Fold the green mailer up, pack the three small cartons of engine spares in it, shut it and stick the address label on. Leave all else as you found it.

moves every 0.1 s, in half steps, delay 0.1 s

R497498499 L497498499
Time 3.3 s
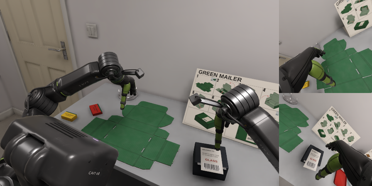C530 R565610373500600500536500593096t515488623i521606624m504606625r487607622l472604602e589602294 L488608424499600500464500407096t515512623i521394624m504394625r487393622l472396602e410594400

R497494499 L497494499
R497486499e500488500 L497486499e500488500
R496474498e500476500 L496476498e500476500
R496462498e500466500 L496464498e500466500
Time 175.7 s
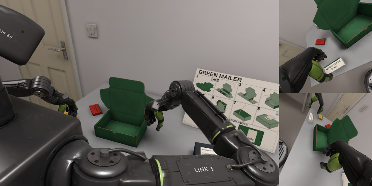C530 R514625405500600500434500576030t515524625i521569626m504569625r487570622l472572610e559590320 L416638433493599490458488410061t515491624i521415625m504415626r488414622l473412609e332591411

hold
hold
hold
L500498496
hold
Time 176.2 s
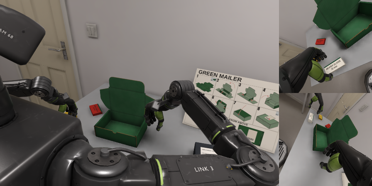C530 R514625405500600499434500576030t515524625i521569626m504569625r487570622l472572610e559590320 L416638433493599490458488410061t515491624i521415625m504415626r488414622l473412609e332591411

hold
L498504497
L502536495509500495500
L503570494517500490500
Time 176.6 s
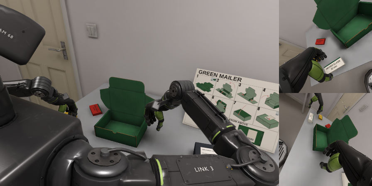C530 R514625405500600499434500576030t515524625i521569626m504569625r487570622l472572610e559590320 L416639433494599491458489410061t515491624i521415625m504415626r488414622l473412609e331592410

L502582492515500489500
L501574493508500493500
L500558496505500497500
L501538497
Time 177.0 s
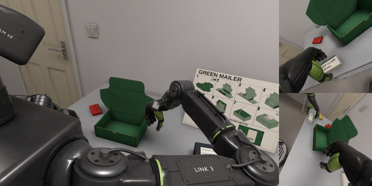C530 R514625405500600500434500576030t515524625i521569626m504569625r487570622l472572610e559590320 L417654432499600498457498410061t515491624i521415625m504415626r488414622l473412609e330597407

L501518497
L499504498
hold
Lt500494500i500505500m500505500r500505500l500506500
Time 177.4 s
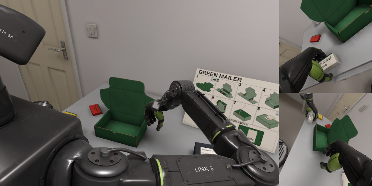C530 R514625405500600499434500576030t515524625i521569626m504569625r487570622l472572610e559590320 L417660432500600500458500409061t515491624i521415625m504415626r488414622l473412609e330599406

hold
Lt500494500i500505500m500505500
Lt500496500i500505500m500505500r500505500l499505500
Lt500496500i500505500m500506500r500505500l499506500
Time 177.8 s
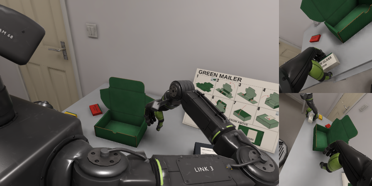C530 R514625405500600499434500576030t515524625i521569626m504569625r487570622l472572610e559590320 L417660432500600500458500409049t515485624i521421625m504421626r488420622l473419609e330599406

Li500505500m500506500r500505500
Lt500496500i500505500m500506500r500506500l500506500
L499498498t500496500i500505500m500506500r500506500l500506500
Lt500496500i500505500m500506500r500506500l500506500
